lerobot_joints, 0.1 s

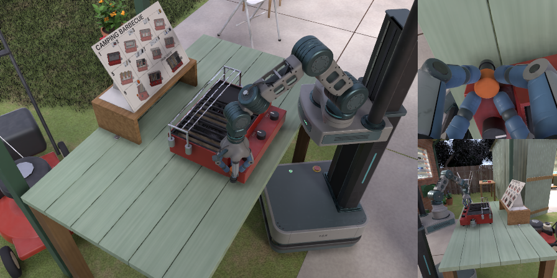R joints -80 64 35 96 0 49 111, 493 279 106, 0 0 -100, -9 -100 0, 31, tips 0 -25 157, 25 0 158, 0 25 157, -25 0 157. Torso joints 583. Base. Camera 658 1142 1167, -6 -69 -72, -100 10 -1
{"j1.pos": -79.6, "j2.pos": 63.6, "j3.pos": 35.1, "j4.pos": 95.9, "j5.pos": 0.0, "j6.pos": 49.2, "j7.pos": 111.3, "grip.pos": 19, "thumb_x.pos": 0.0, "thumb_y.pos": -25.1, "thumb_z.pos": 157.5, "index_x.pos": 25.1, "index_y.pos": 0.0, "index_z.pos": 157.6, "middle_x.pos": 0.0, "middle_y.pos": 25.1, "middle_z.pos": 157.0, "ring_x.pos": -25.2, "ring_y.pos": 0.0, "ring_z.pos": 157.5, "t1.pos": 582.9, "forward.pos": 0.0, "left.pos": 0.0, "turn_left.pos": 0.0}

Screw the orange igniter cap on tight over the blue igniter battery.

{"j1.pos": -79.5, "j2.pos": 63.6, "j3.pos": 35.1, "j4.pos": 95.9, "j5.pos": -0.2, "j6.pos": 49.2, "j7.pos": 111.2, "grip.pos": 17, "thumb_x.pos": 0.0, "thumb_y.pos": -26.0, "thumb_z.pos": 157.5, "index_x.pos": 21.4, "index_y.pos": 0.0, "index_z.pos": 157.7, "middle_x.pos": 0.0, "middle_y.pos": 21.2, "middle_z.pos": 157.5, "ring_x.pos": -23.9, "ring_y.pos": 0.0, "ring_z.pos": 157.6, "t1.pos": 582.8, "forward.pos": 0.1, "left.pos": 0.0, "turn_left.pos": 0.0}
